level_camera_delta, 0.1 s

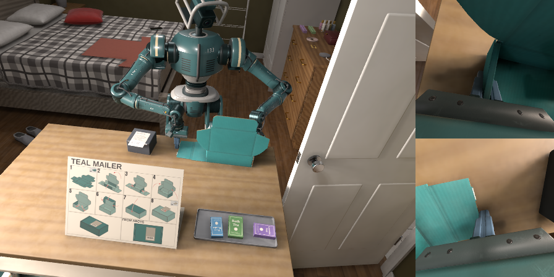R -98 961 1158, 0 100 -1, -100 0 10, 0. L 288 953 1088, -5 89 -46, -100 0 10, 9. Base. Camera 973, 4 61 79, 100 -7 0

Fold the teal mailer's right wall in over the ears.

R509502498500500500501 L501516498500499501498 B500500500
